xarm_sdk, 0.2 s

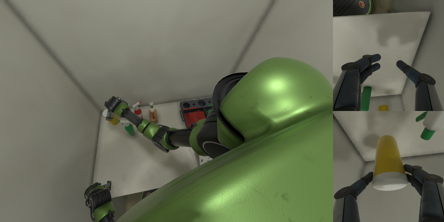R 701 -4 1030, 26 42 -87, -86 51 -1, 61, tips 0 -38 145, 12 39 147, -12 41 147. L 348 254 892, 30 -11 -95, 58 81 10, 34, tips 0 26 146, 12 -25 146, -12 -25 147. Base. Head -38 57. Camera 88 -43 1781, 42 -34 -84, -62 -78 0
right.set_servo_cartesian([700.9, -3.6, 1030.3, -179.2, 29.5, -120.5])
right.set_gripper_position(413)
right.move_thumb(0.0, -38.4, 144.7)
right.move_index(11.5, 39.4, 146.5)
right.move_middle(-11.5, 40.5, 146.6)
left.set_servo_cartesian([348.1, 253.9, 891.9, 174.2, 18.0, 142.4])
left.set_gripper_position(231)
left.move_thumb(0.0, 26.2, 145.5)
left.move_index(11.5, -25.1, 146.3)
left.move_middle(-11.5, -25.3, 146.5)
base.move(0.0, 0.0, 0.0)
head.move(-38.3, 57.3)

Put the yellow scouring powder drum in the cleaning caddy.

right.set_servo_cartesian([686.2, -56.2, 1089.8, -180.2, 28.5, -128.4])
right.set_gripper_position(315)
right.move_thumb(0.0, -4.5, 134.6)
right.move_index(11.5, 9.7, 139.6)
right.move_middle(-11.5, 9.7, 139.6)
left.set_servo_cartesian([348.1, 254.2, 891.8, 174.1, 18.0, 142.4])
left.move_thumb(0.0, 26.7, 145.4)
left.move_index(11.5, -25.4, 146.7)
left.move_middle(-11.5, -25.2, 146.5)
base.move(0.1, 0.0, 0.0)
